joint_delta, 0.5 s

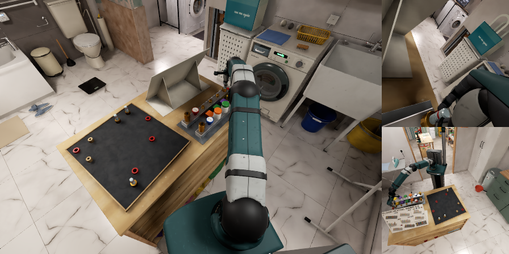R joints 26 68 44 31 0, 776 -325 101, 0 0 -100, 90 -43 0, 3, tips 9 33 124, 17 57 126, 7 45 69. Torso joints 713. Base. Head -18 52. Camera 12 150 778, 59 -19 -79, -31 -95 0

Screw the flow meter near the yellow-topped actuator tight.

R501499501501500503t495500500i510502500m500500500 B500500500
